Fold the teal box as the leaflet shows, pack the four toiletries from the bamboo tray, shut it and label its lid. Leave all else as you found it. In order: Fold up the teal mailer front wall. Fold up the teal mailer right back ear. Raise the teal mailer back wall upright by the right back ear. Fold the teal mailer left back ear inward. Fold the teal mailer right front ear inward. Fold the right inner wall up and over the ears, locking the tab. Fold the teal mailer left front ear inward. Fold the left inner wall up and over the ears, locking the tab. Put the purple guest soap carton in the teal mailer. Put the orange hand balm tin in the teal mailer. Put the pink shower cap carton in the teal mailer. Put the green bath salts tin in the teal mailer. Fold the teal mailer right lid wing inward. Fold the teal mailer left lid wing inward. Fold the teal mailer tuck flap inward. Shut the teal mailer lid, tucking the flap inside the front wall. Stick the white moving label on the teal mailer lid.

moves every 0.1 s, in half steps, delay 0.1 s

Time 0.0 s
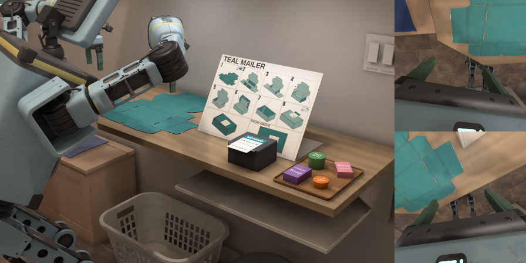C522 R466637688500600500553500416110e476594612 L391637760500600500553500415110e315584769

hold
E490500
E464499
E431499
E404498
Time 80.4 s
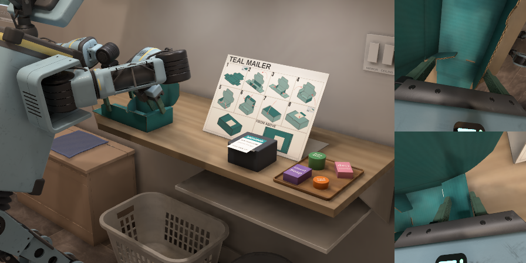C522 R459668711533587537574500433044e479601626 L418670739514598513433519428110e338620757

R511534509515504478500 L496516501497502506500
R508530509511508476496 L496514501
R510526505505510479500 L496510501
R508524500499508484492 L497508500
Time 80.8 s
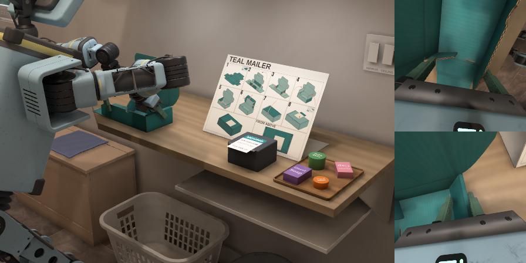C522 R461673712548576544571496430037e479606628 L418670739514598513433519429110e338620757

R507518496496506493500
R507512496497504497492 L497508500
R507510496 L497506500
R507508496501500501490
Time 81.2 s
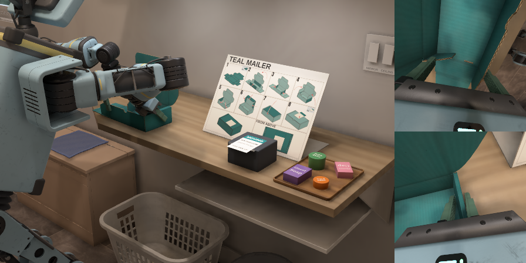C522 R462676712553574542569492428023e477608631 L418670739513598513432518429110e338620757

R507504496503496503489e508496485
R507504496503494506493
R507502496503494506493
R504502496503494506495
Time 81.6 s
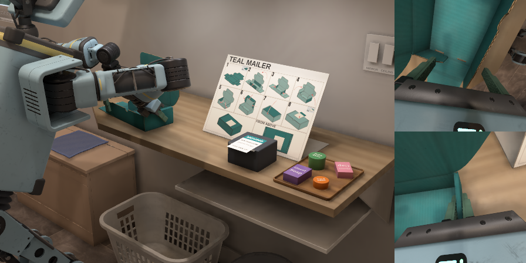C522 R464676711550574546571496429010e479608628 L418671739512599512432517429109e338620757

R499502499504492504495
R494504500503490503495
R492502500501490504500 L503504503
hold
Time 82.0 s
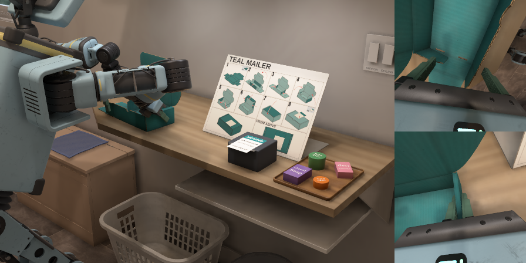C522 R465676711549574547571498430009e480609626 L418670739512599512432516429109e338620757

hold
hold
R492508500501490504508
R492514500
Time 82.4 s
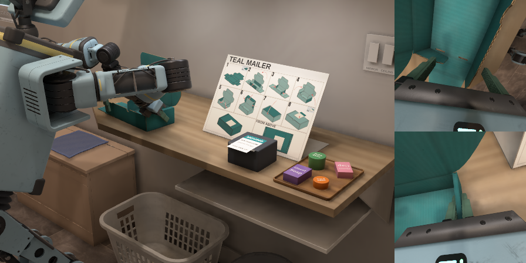C522 R465676711549574546571498429009e480609626 L418671739511599512432516429109e338620757

R492520500
R494528500501492504508
R496534498
R496538498500494503508
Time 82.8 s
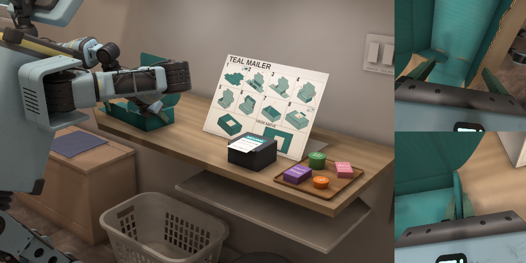C522 R464677711547574549572499431013e480610625 L418670739512599512432517429110e338620757

R496542498
R496544498e499518501
R499546499
R499548499
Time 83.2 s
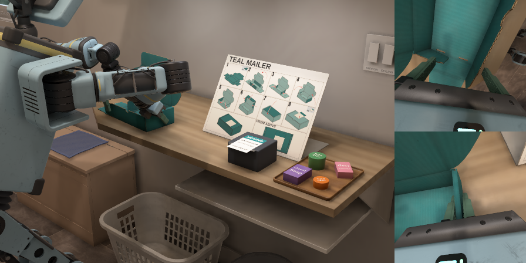C522 R464678711545575548573500431013e480610625 L418670739512598512432517429110e338620757

R499548499
R500548500
R500548500503496494500
hold
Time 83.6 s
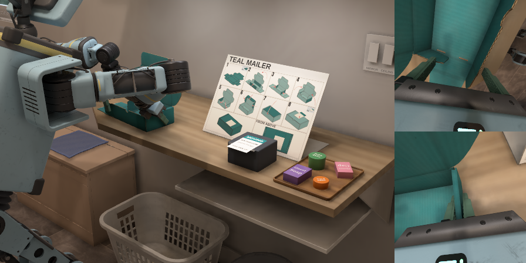C522 R464679711544576547573500431013e480609625 L418670739512598512432517429110e338620757

hold
hold
hold
R500548500
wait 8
L504508504
